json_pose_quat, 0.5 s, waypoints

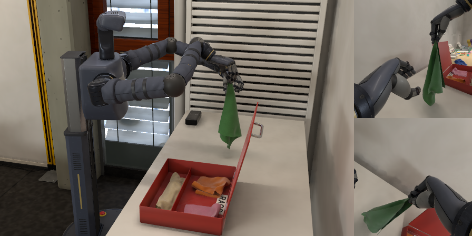R 629 -54 1196, 30 -9 -95, 93 -18 31, 0, tips 13 41 125, 20 52 126, 4 51 126, -13 47 122, -28 49 110. L 643 126 1088, -7 -74 -67, -67 53 -52, 40, tips 15 -19 124, 21 -74 125, 4 -75 126, -13 -75 122, -28 -77 109. Base. Camera 482 -1881 1747, -5 92 -38, 100 6 0
{"right": {"position": [0.629, -0.054, 1.196], "rotation": [0.133, 0.764, 0.625, 0.087], "gripper": 0.000, "thumb": [0.013, 0.041, 0.125], "index": [0.020, 0.052, 0.126], "middle": [0.004, 0.051, 0.126], "ring": [-0.013, 0.047, 0.122], "little": [-0.028, 0.049, 0.110]}, "left": {"position": [0.643, 0.126, 1.088], "rotation": [0.176, 0.318, -0.856, 0.368], "gripper": 0.040, "thumb": [0.015, -0.019, 0.124], "index": [0.021, -0.074, 0.125], "middle": [0.004, -0.075, 0.126], "ring": [-0.013, -0.075, 0.122], "little": [-0.028, -0.077, 0.109]}, "base": [0.000, 0.000, 0.000]}

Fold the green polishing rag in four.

{"right": {"position": [0.631, -0.053, 1.197], "rotation": [0.142, 0.762, 0.626, 0.077], "thumb": [0.017, 0.065, 0.116], "index": [0.020, 0.038, 0.121], "middle": [0.005, 0.045, 0.123], "little": [-0.027, 0.049, 0.110]}, "left": {"position": [0.625, 0.147, 1.083], "rotation": [0.185, 0.425, -0.773, 0.434], "gripper": 0.041, "index": [0.021, -0.075, 0.125], "middle": [0.004, -0.075, 0.125], "ring": [-0.013, -0.074, 0.122], "little": [-0.027, -0.077, 0.109]}}
